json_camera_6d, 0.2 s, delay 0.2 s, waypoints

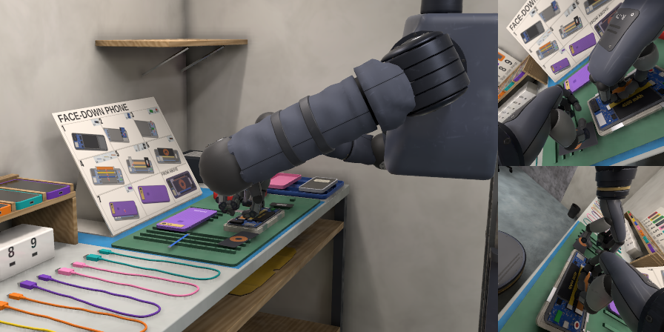R 16 110 1508, -3 99 14, -40 11 -91, 0, tips 17 40 106, 20 51 108, 7 44 68, -10 42 60, -21 41 54. L -24 115 1415, -4 98 22, 93 12 -35, 7, tips 17 -31 106, 18 -63 108, 6 -43 74, -10 -40 66, -21 -39 60. Base. Camera 1291, 0 -98 -20
{"right": {"position": [0.016, 0.110, 1.508], "rotation": [0.915, 0.084, -0.395, -0.403, 0.112, -0.908], "gripper": 0.000, "thumb": [0.017, 0.040, 0.106], "index": [0.020, 0.051, 0.108], "middle": [0.007, 0.044, 0.068], "ring": [-0.010, 0.042, 0.060], "little": [-0.021, 0.041, 0.054]}, "left": {"position": [-0.024, 0.115, 1.415], "rotation": [0.370, -0.186, 0.910, 0.928, 0.117, -0.354], "gripper": 0.007, "thumb": [0.017, -0.031, 0.106], "index": [0.018, -0.063, 0.108], "middle": [0.006, -0.043, 0.074], "ring": [-0.010, -0.040, 0.066], "little": [-0.021, -0.039, 0.060]}, "base": [0.000, 0.000, 0.000]}

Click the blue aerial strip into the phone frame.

{"right": {"position": [0.015, 0.116, 1.509], "rotation": [0.912, 0.084, -0.401, -0.408, 0.112, -0.906], "gripper": 0.000, "thumb": [0.018, 0.042, 0.105], "index": [0.020, 0.050, 0.107], "middle": [0.007, 0.044, 0.067], "ring": [-0.010, 0.042, 0.059], "little": [-0.022, 0.041, 0.054]}, "left": {"position": [-0.024, 0.115, 1.415], "rotation": [0.370, -0.186, 0.910, 0.928, 0.117, -0.354], "gripper": 0.007, "thumb": [0.017, -0.031, 0.106], "index": [0.018, -0.063, 0.108], "middle": [0.006, -0.044, 0.073], "ring": [-0.010, -0.040, 0.065], "little": [-0.021, -0.039, 0.059]}, "base": [0.000, 0.000, 0.000]}
